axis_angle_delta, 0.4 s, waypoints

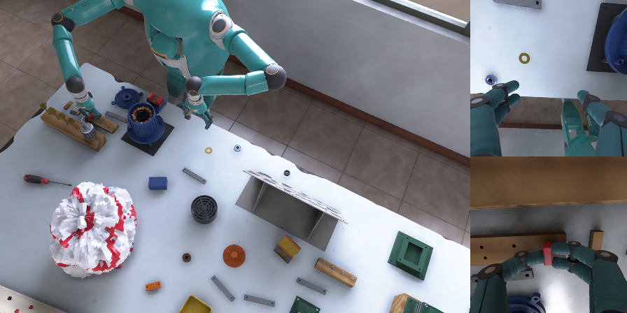R 494 -214 22, -1 -1 -100, 4 -100 1, 8, tips 0 -14 129, 12 11 130, -12 11 130. L 320 269 152, 0 -1 -100, 4 -100 1, 91, tips 0 55 145, 12 -54 146, -12 -54 147. Base. Camera 1034 816 1529, -41 -20 -89, -50 86 4

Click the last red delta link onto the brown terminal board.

right position: -0.8 1.4 9.7; gripper: 0.0; thumb: 0.0 0.4 -0.2; index: 0.0 -0.4 -0.2; middle: 0.0 -0.4 -0.2
left position: 0.0 0.0 0.0; gripper: 9.2; thumb: 0.0 0.0 0.0; index: 0.0 0.0 0.0; middle: 0.0 0.0 0.0
base: 0.0 0.0 0.0
